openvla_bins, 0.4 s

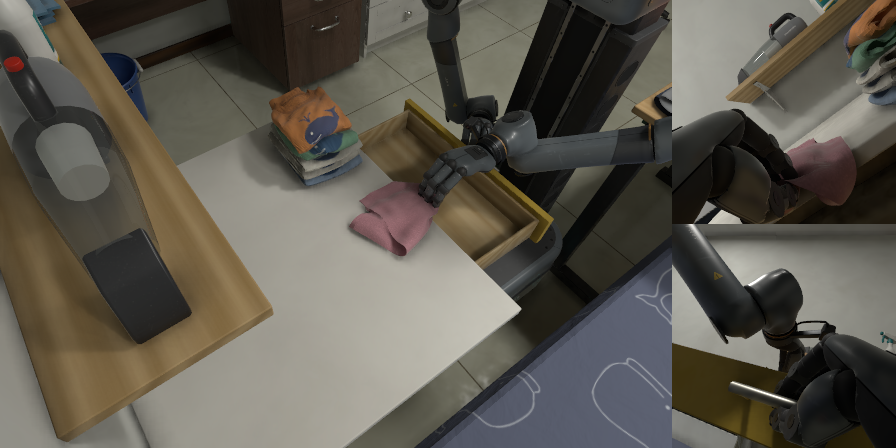R 335 -151 1115, -23 95 -23, -29 -29 -91, 0, tips 17 41 122, 24 57 126, 6 50 122, -12 45 119. L 188 -62 949, -57 74 35, 57 5 82, 1, tips 17 -40 122, 24 -57 124, 6 -58 124, -13 -55 121. Base. Camera 1496, 0 -57 -82

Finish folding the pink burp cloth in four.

129 128 128 128 128 127 16 128 123 128 128 133 126 128 132 129 127 134 128 129 127 129 128 128 128 47 127 134 129 128 123 129 128 125 128 128 124 127 128 128 128
